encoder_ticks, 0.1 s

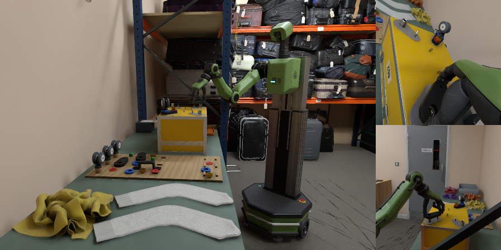R joints 53 7 85 -100 -3, 674 -233 245, 0 -11 -99, 100 -6 0, 89, tips 15 -3 124, 24 100 125, 6 101 125, -10 43 56. Torso joints 710. Base. Camera 1715 747 391, -68 -70 -20, -72 70 0
2646,2132,3012,910,2011,89,15,-3,124,24,100,125,6,101,125,-10,43,56,710,0,0,2048

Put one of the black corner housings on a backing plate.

2639,2133,3012,915,2012,74,16,29,123,22,80,127,8,85,125,-10,43,56,710,0,0,2048
